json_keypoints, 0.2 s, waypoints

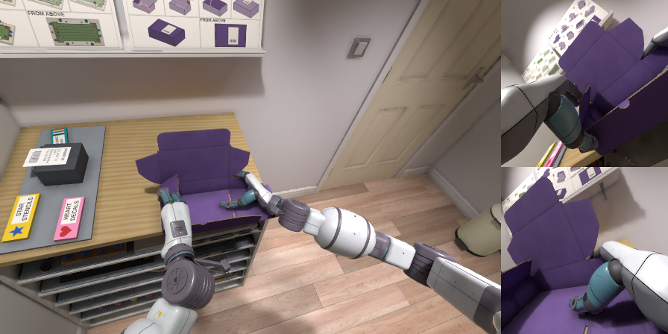R 777 -29 904, 45 77 -46, 89 -34 30, 73, tips 31 14 153, 30 105 154, 6 110 155. L 724 176 968, 65 9 -76, -76 20 -62, 86, tips 21 -5 153, 29 -110 154, 6 -111 154. Base. Camera 330 243 1630, 52 -42 -74, -50 -86 14
{"right": {"points": [723.3, -121.1, 958.9, 736.0, -13.2, 890.0, 818.4, -44.8, 918.0], "thumb": [30.8, 14.4, 153.3], "index": [30.3, 105.1, 154.2], "middle": [5.8, 109.7, 154.6]}, "left": {"points": [646.1, 165.4, 1059.4, 683.8, 186.5, 935.6, 763.6, 165.1, 1001.2], "thumb": [21.1, -4.7, 153.1], "index": [29.0, -110.3, 154.5], "middle": [5.8, -111.0, 154.2]}, "base": [0.0, 0.0, 0.000]}

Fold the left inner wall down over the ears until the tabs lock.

{"right": {"points": [724.3, -120.5, 947.6, 734.8, -11.6, 878.7, 821.0, -44.4, 907.7], "thumb": [21.1, 10.0, 153.1], "index": [30.2, 104.8, 154.3], "middle": [5.8, 109.5, 154.7]}, "left": {"points": [654.3, 157.8, 1057.0, 686.3, 186.2, 933.3, 766.7, 151.1, 990.2], "thumb": [21.8, -6.2, 153.2], "index": [31.0, -111.3, 154.5], "middle": [5.8, -111.1, 154.3]}}
